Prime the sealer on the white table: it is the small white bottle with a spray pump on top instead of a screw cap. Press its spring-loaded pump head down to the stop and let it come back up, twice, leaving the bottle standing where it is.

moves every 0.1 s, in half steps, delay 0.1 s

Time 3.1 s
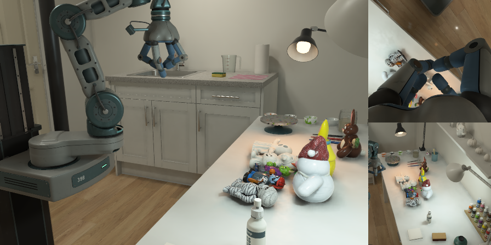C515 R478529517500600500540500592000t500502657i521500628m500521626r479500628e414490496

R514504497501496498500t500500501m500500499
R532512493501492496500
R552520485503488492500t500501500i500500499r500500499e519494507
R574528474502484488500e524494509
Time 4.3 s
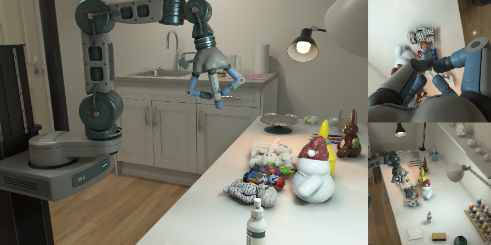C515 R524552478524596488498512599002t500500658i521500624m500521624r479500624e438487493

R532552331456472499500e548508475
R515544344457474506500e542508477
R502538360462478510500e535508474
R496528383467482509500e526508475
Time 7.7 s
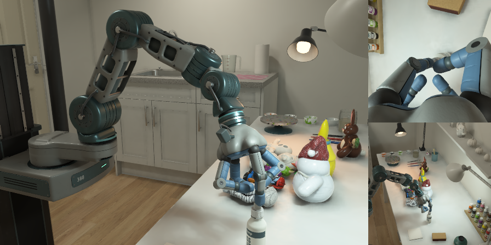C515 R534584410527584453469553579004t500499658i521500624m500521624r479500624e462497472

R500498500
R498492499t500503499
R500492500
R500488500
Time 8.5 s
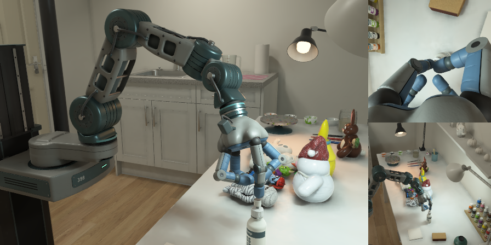C515 R534579410525585455467552579000t500502657i521500624m500521624r479500624e461496472

R500516500
R500520500
R499522502
R499524502
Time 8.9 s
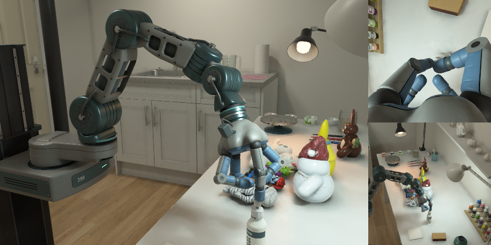C515 R534582410525585454468552579002t500500657i521500624m500521624r479500624e462496472

R499528502
R499530502
R499528502
Rt500501500
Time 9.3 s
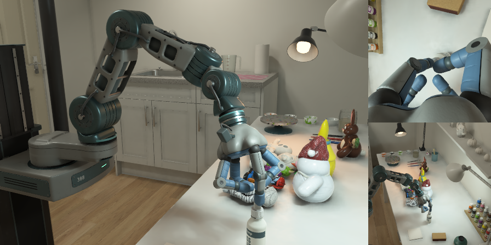C515 R534584410526585454468553579003t500499658i521500624m500521624r479500624e462497472

R499524502503500503500
hold
Rt500502500
R500516500
R500508500
R501500498
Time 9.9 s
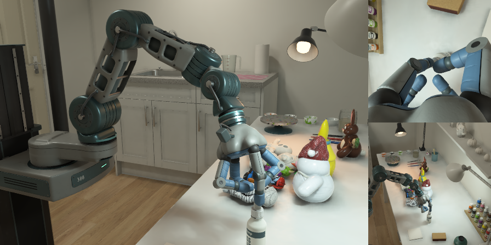C515 R534584410526585454468553579003t500499658i521500624m500521624r479500624e462496472

R500496500t500502499
R500492500
R500488500
R500480500
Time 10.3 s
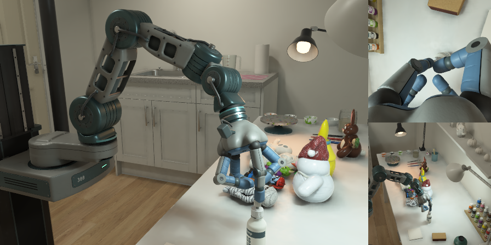C515 R534581410525585455468552579002t500500658i521500624m500521624r479500624e461496472

R497470501
R495460509t500499500
R491454518
R484448532
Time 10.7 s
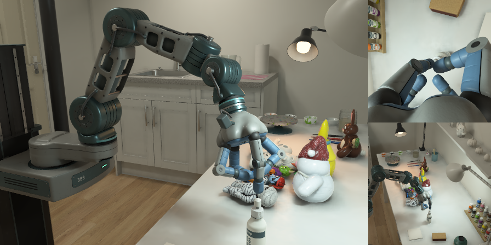C515 R533575411525586455468552579001t500501657i521500624m500521624r479500624e458494474

R475446544
R470448553
R469456557
R471468551
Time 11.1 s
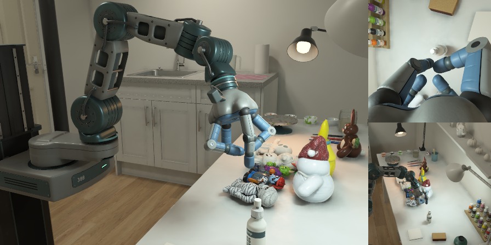C515 R528563421526585455468552579002t500500657i521500624m500521624r479500624e449490482

R476478542
R485486531
R491490520
hold
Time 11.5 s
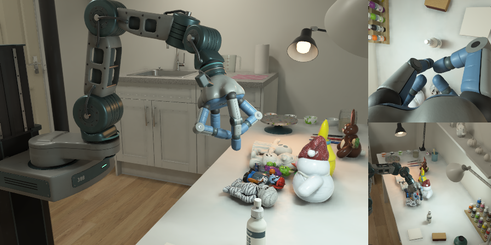C515 R524559429526585455468552579002t500500657i521500624m500521624r479500624e444488486

hold
hold
hold
hold
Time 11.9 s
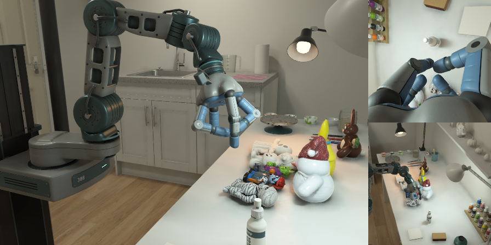C515 R523559430525586455468552579002t500500657i521500624m500521624r479500624e444488486

hold
hold
hold
hold
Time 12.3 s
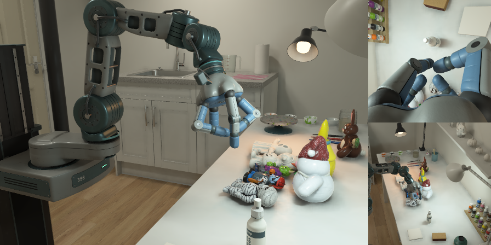C515 R523559430525586455468552579002t500500657i521500624m500521624r479500624e444488486

hold
hold
hold
hold
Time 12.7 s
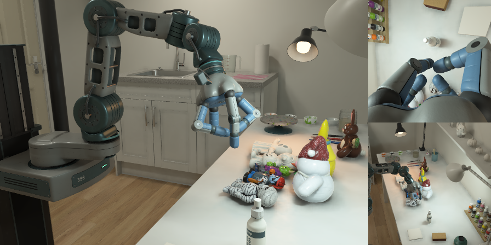C515 R523559430525586455468552579002t500500657i521500624m500521624r479500624e444488486

done
